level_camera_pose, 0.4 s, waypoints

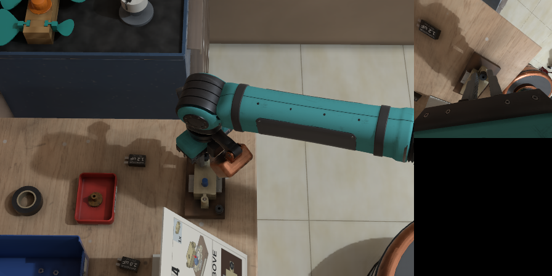R -27 1297 631, 0 100 0, 73 0 68, 22. Camera 1363, -2 89 46, 100 2 0
R493824408500600500573500568022

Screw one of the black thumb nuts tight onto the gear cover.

R493824408500600500577500563011
